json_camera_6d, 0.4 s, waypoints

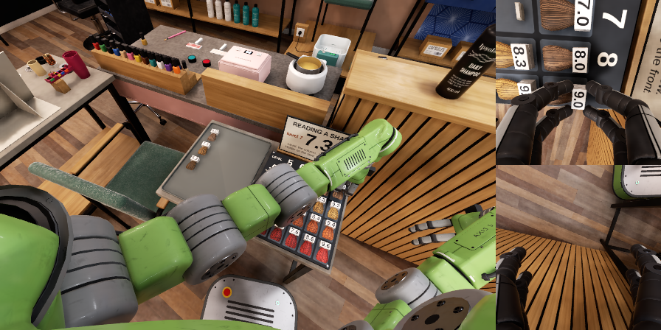R 553 214 606, 0 55 83, -98 -15 10, 126, tips 18 -74 147, 18 74 147, -18 74 147, -18 -74 147. L 327 71 744, 0 55 83, 39 -77 51, 14, tips 19 16 146, 18 -14 146, -18 -15 146, -18 14 146. Base. Head 10 56. Camera 700, 0 -55 -83
{"right": {"position": [0.553, 0.214, 0.606], "rotation": [-0.181, 0.819, -0.545, -0.984, -0.150, 0.100], "gripper": 0.126, "thumb": [0.018, -0.074, 0.147], "index": [0.018, 0.074, 0.147], "middle": [-0.018, 0.074, 0.147], "ring": [-0.018, -0.074, 0.147]}, "left": {"position": [0.327, 0.071, 0.744], "rotation": [-0.920, -0.326, 0.218, 0.392, -0.767, 0.508], "gripper": 0.014, "thumb": [0.019, 0.016, 0.146], "index": [0.018, -0.014, 0.146], "middle": [-0.018, -0.015, 0.146], "ring": [-0.018, 0.014, 0.146]}, "base": [0.000, 0.000, 0.000], "head": [0.181, 0.982]}

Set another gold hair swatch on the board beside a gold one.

{"right": {"position": [0.553, 0.214, 0.606], "rotation": [-0.181, 0.819, -0.544, -0.984, -0.150, 0.101], "gripper": 0.126, "thumb": [0.018, -0.074, 0.147], "index": [0.018, 0.074, 0.147], "middle": [-0.018, 0.074, 0.147], "ring": [-0.018, -0.074, 0.147]}, "left": {"position": [0.327, 0.077, 0.753], "rotation": [-0.930, -0.302, 0.211, 0.368, -0.776, 0.511], "gripper": 0.010, "thumb": [0.019, 0.014, 0.146], "index": [0.018, -0.011, 0.145], "middle": [-0.018, -0.013, 0.146], "ring": [-0.018, 0.012, 0.146]}, "base": [0.000, 0.000, 0.000], "head": [0.180, 0.982]}
